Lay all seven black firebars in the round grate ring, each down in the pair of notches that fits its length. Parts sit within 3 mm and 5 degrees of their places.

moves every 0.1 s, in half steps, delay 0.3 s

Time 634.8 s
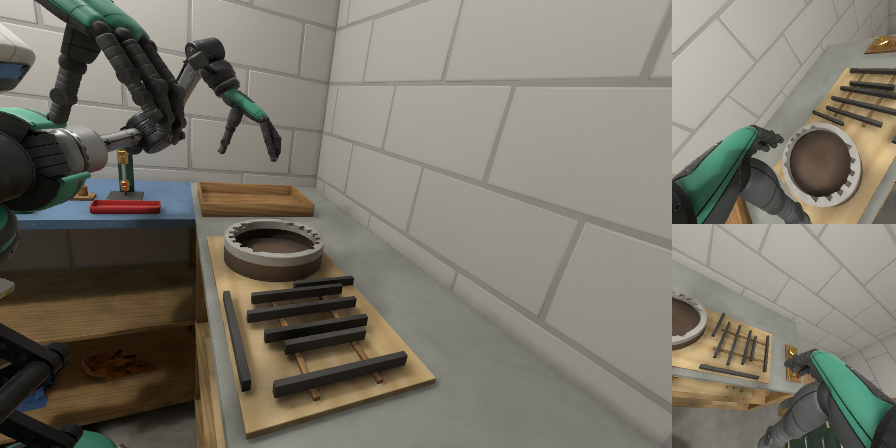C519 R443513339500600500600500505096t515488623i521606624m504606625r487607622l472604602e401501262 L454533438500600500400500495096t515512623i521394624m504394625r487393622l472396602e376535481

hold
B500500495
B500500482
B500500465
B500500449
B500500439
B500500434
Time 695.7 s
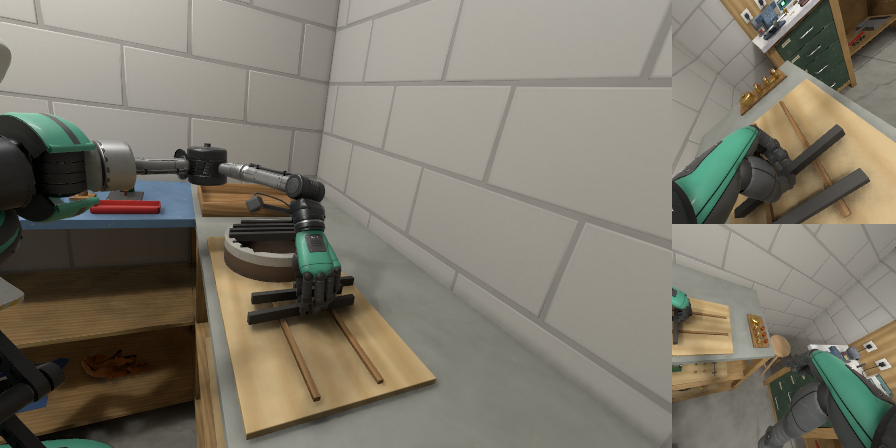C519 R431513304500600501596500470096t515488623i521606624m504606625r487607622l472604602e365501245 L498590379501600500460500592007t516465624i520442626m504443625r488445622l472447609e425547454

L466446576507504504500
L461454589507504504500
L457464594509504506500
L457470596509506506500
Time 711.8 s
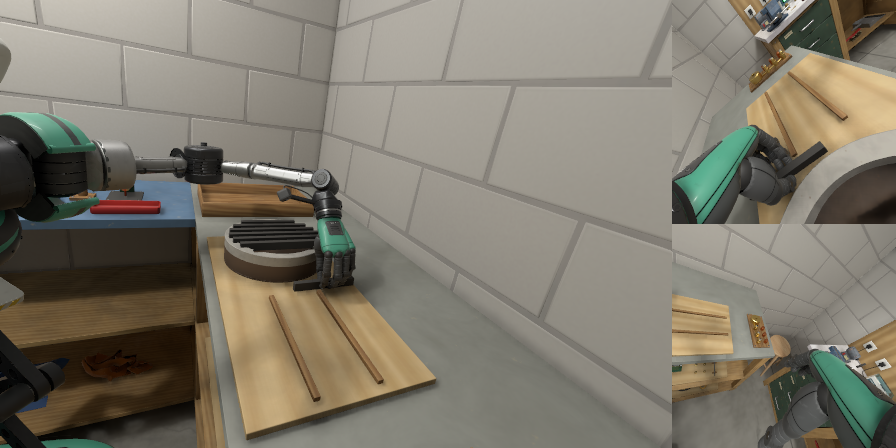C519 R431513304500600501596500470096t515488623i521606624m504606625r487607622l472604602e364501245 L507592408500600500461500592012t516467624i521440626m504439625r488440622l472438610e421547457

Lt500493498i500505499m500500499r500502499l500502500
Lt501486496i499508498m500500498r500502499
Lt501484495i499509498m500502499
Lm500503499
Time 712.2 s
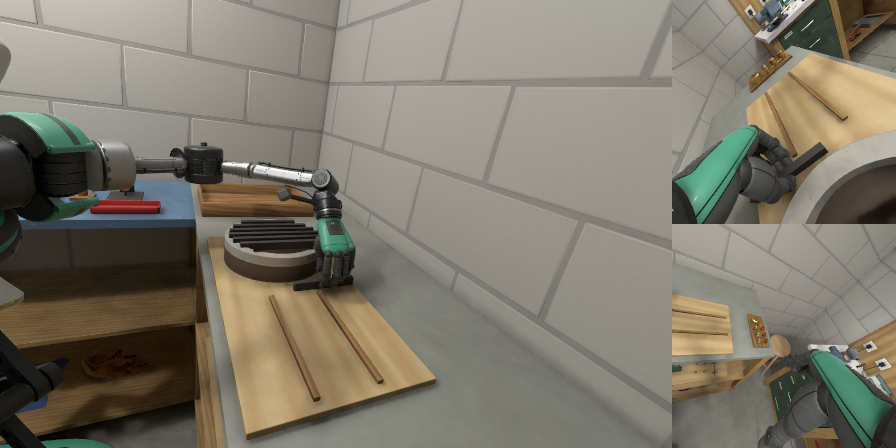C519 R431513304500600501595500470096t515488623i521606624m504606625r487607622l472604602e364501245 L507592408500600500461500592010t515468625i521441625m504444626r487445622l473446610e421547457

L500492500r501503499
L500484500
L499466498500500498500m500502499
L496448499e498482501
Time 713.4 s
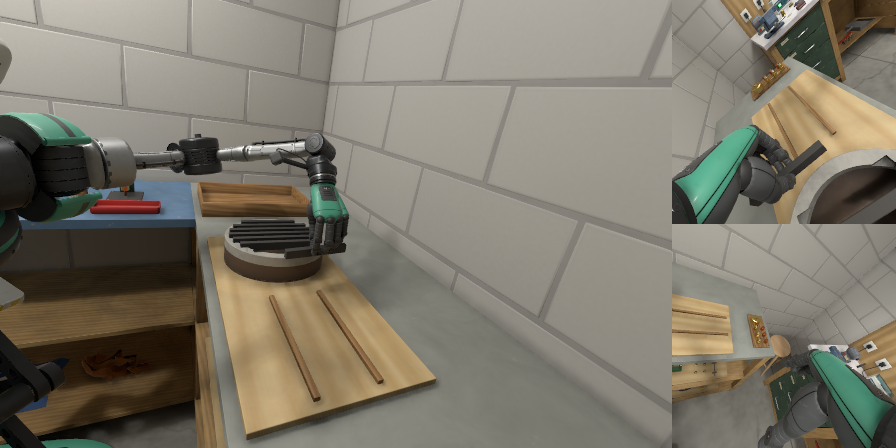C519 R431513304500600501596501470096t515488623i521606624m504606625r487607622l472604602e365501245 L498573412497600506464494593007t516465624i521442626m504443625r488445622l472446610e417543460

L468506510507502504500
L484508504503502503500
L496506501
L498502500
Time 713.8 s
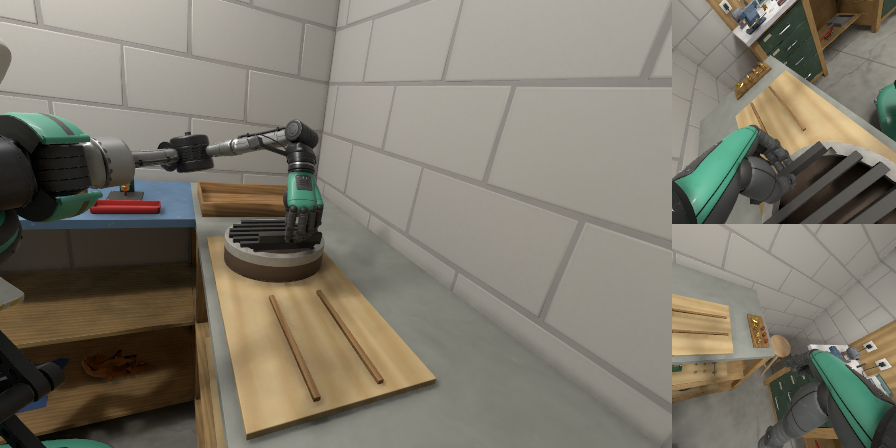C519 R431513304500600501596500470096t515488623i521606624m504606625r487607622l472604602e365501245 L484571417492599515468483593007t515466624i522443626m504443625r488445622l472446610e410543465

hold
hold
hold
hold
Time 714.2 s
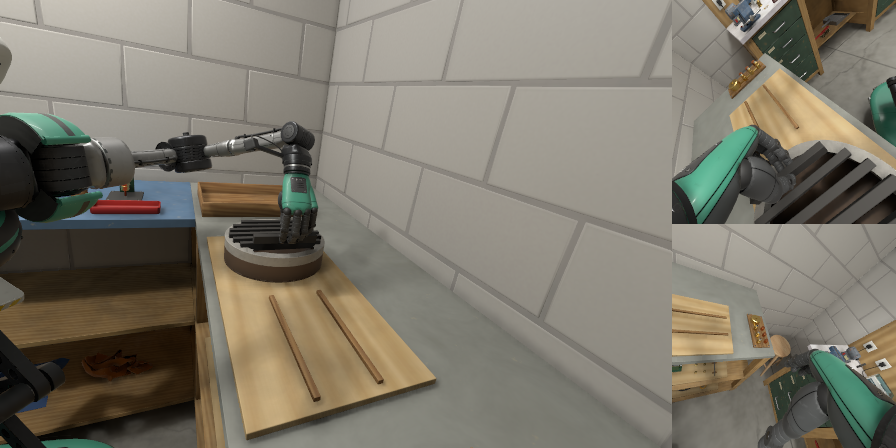C519 R431513304500600501595500470096t515488623i521606624m504606625r487607622l472604602e365501245 L482572417491598516469482593007t515466624i522443626m504443625r488445622l472446610e409544466

hold
L500506498504496499500
L501514496508492500500
L501516496
L500514498
L500510500
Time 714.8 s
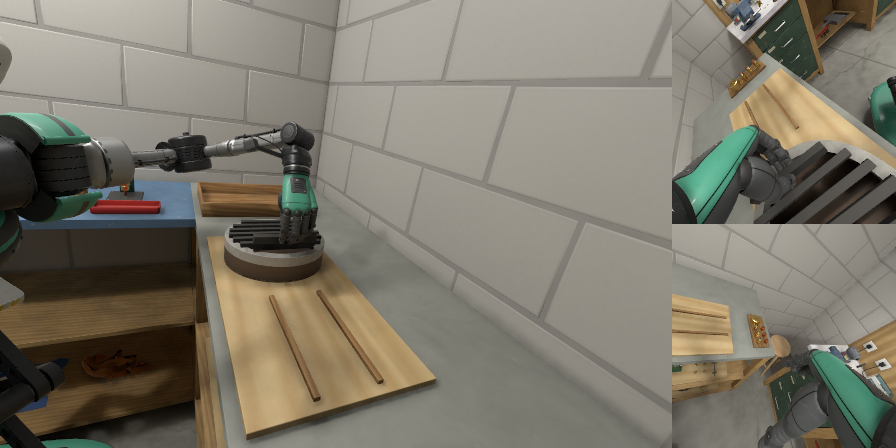C519 R431513304500600501596500470096t515488623i521606624m504606625r487607622l472604602e365501245 L482573417491598517468481593007t515466624i522443626m504443625r488445622l472446610e409544466

L500506500
L500502500t499486496m500501500
L502502500
L503502497
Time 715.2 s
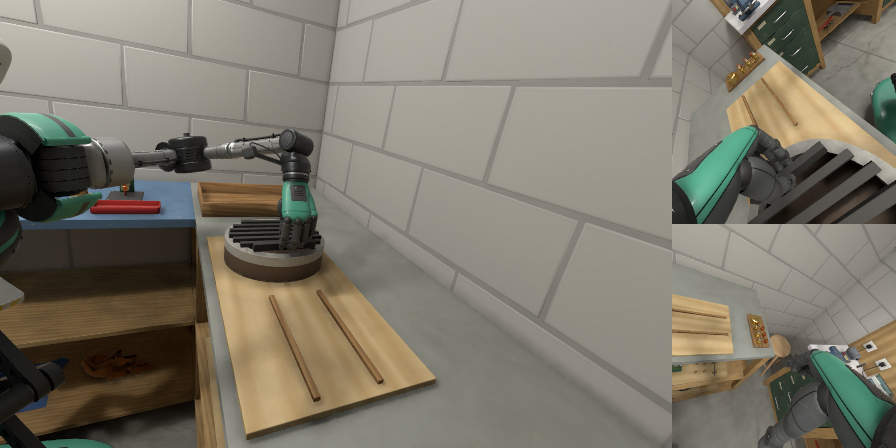C519 R431513304500600501596500470096t515488623i521606624m504606625r487607622l472604602e365501245 L482576417490598520466478591007t515466624i522443626m504443625r488445622l472446610e409544466

L503502495
L501500494495500497500
L499498498489500493500
L498500501482500491500
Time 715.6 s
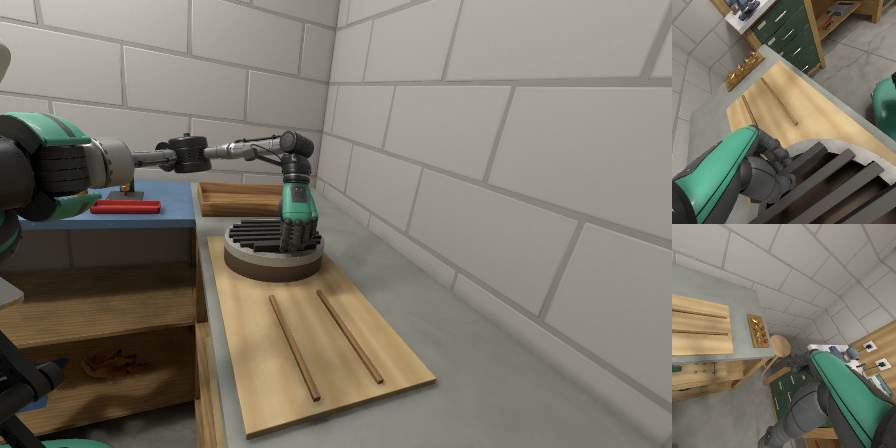C519 R431513304500600501595500470096t515488623i521606624m504606625r487607622l472604602e364501245 L483577417490598520466478591007t515466625i522443626m504443625r487444622l472446610e409544466

L497502505478500490500
L497504505478500490500
L497504505482500491500
L497502503489500495500
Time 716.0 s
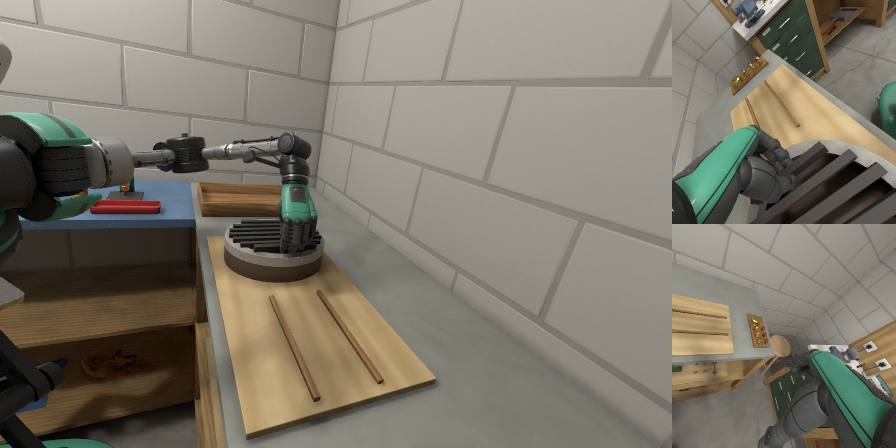C519 R431513304500600501596500470096t515488623i521606624m504606625r487607622l472604602e365501245 L483578417494599512465486593007t515466625i522444625m504443625r488445622l472446610e406545468

hold
hold
L500500498t500489497i499507498
L501500496t500496499i500502499r500501500
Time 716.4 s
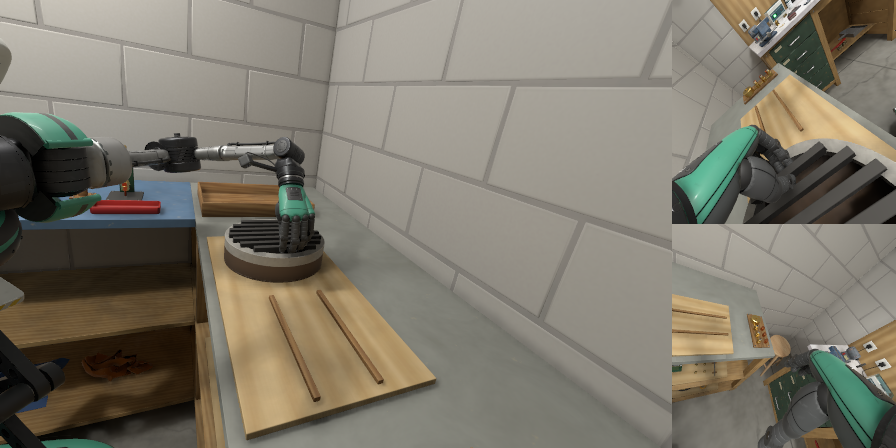C519 R431513304500600501595500470096t515488623i521606624m504606625r487607622l472604602e364501245 L482579417500600500465500593007t515466625i522444625m504444625r488445622l472446610e400546470

L501500494t500501500i500499500m500499500r500499500
L501498494t500501500i500498500m500498500r500498500l500498500
L501490494t500501499i500497500m500496500r500497500l500497500
L501482494t500501500i500496501m500495501r500497500l500496500
L501476496t500502499i500495500m500495500r500496500l500496500
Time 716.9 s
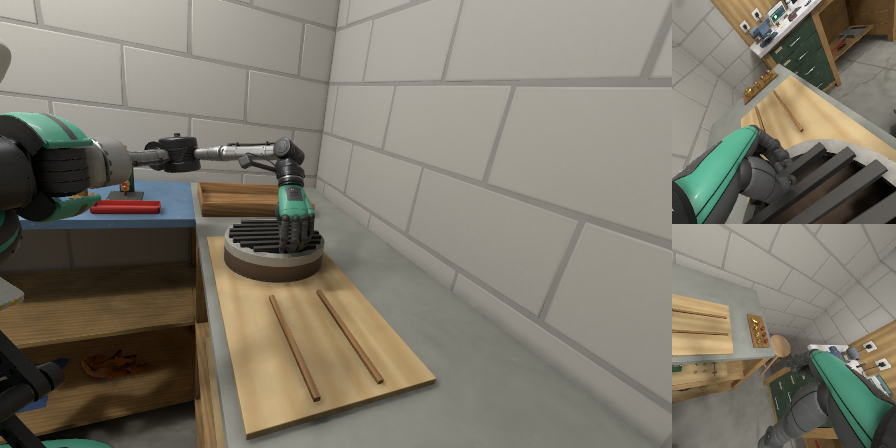C519 R431513304500600501596500470096t515488623i521606624m504606625r487607622l472604602e365501245 L482579417500600499464501593008t515468625i522444625m504444625r488445622l472446610e400546470

L500472500m500497500
L500466500502500500500t500506499i500492500m500492500r500490500l500488500
L495458503t500510500i500488500m500488500r500487500l499485500
L474444512t500514500i500484500m500484500r500482500l500485500
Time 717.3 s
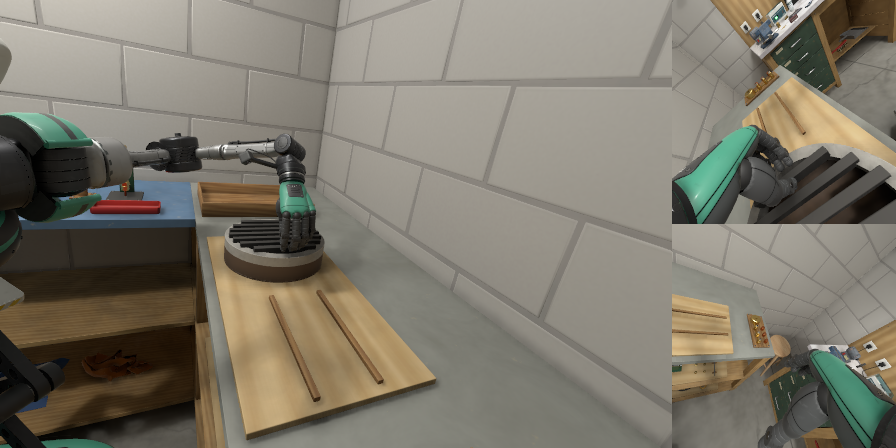C519 R431513304500600501595500470096t515488623i521606624m504606625r487607622l472604602e364501245 L483576416500600499464501593016t515471625i521440625m504440625r488441622l472442610e401545470

L450434524t500516500i500483500m500483500l501482500
L436428531t500517500i500483500m500483500r500485500l500481499
L436428533i500488500r500487500l501486498
L444438527m500494500e477506511
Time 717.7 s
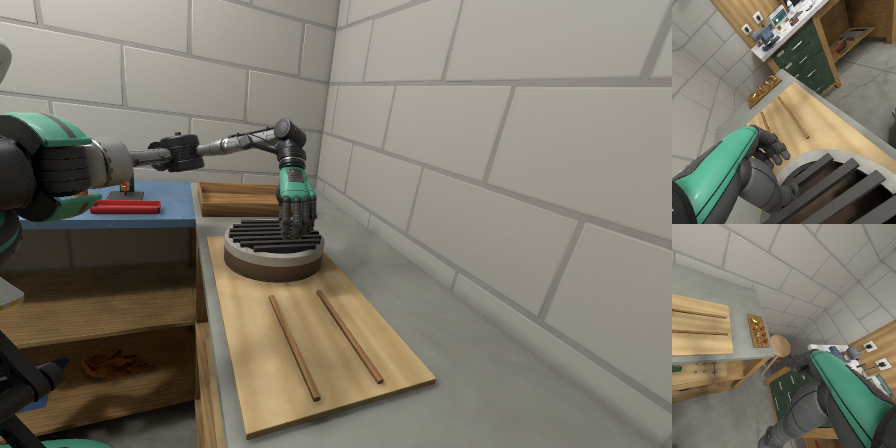C519 R431513304500600501595500470096t515488623i521606624m504606625r487607622l472604602e364501245 L481567417499600500465500593039t515481624i521427625m504427625r487427622l471427610e402545470

L455452522e484506506
L471468515500500502500e491504504
L483478508e498502501
L491490504
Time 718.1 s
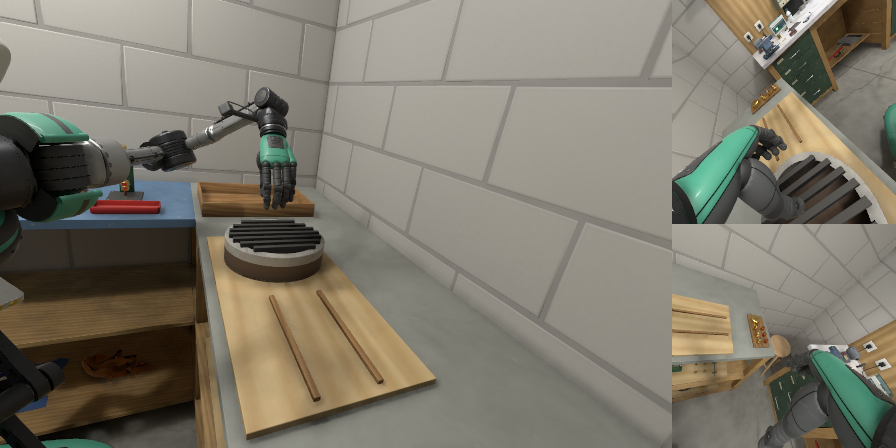C519 R430513304500600501595500470096t515488623i521606624m504606625r487607622l472604602e365501245 L468552423500600500464500593072t515497624i522410625m504410625r487410622l472408608e394545472

L498496501500500500500
hold
L500500500
hold
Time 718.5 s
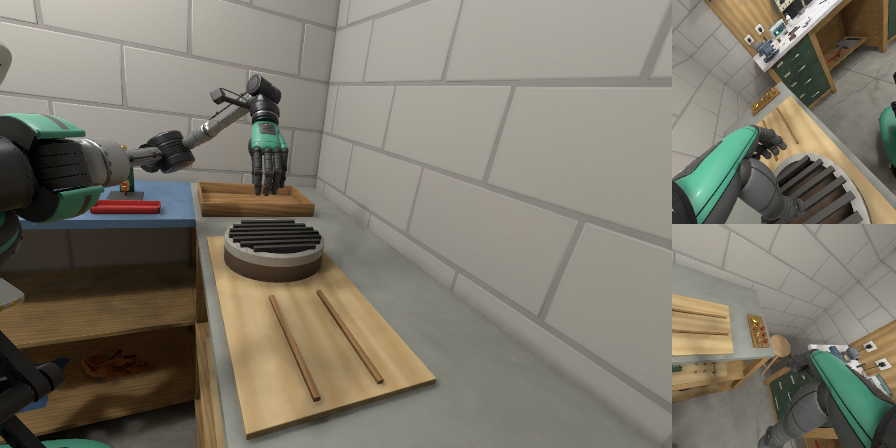C519 R431513304500600501595500470096t515488623i521606624m504606625r487607622l472604602e365501245 L463547426500600499464500593073t515498624i522409625m504410625r487409622l473409608e393546473

hold
hold
hold
hold
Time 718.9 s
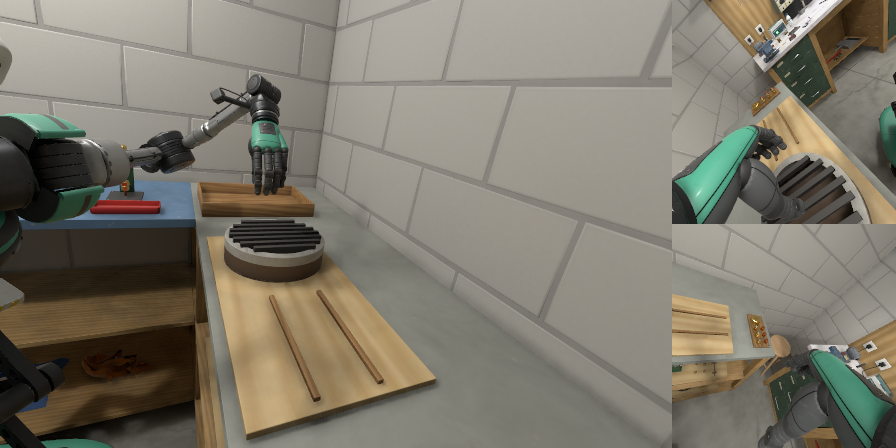C519 R431513304500600501596500470096t515488623i521606624m504606625r487607622l472604602e365501245 L463547426500600499464500593073t515498624i522409625m504410625r487409622l473409608e393546473

hold
hold
hold
hold
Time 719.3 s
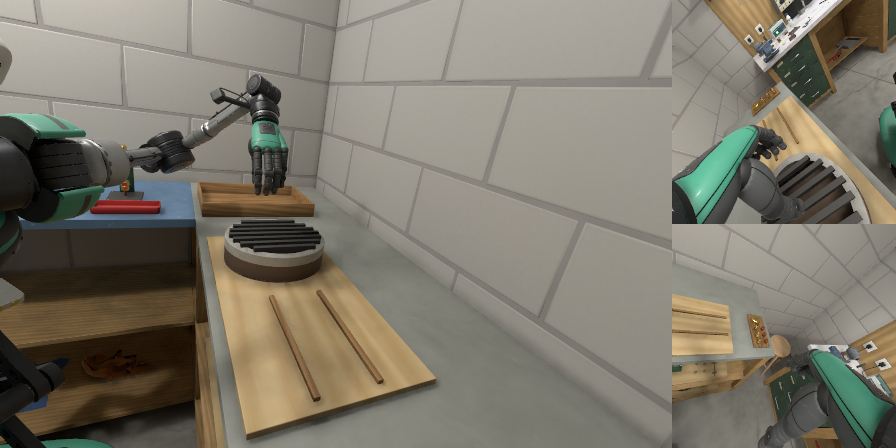C519 R431513304500600501596500470096t515488623i521606624m504606625r487607622l472604602e365501245 L463547426500600499464500593073t515498624i522409625m504410625r487409622l473409608e393546473

done
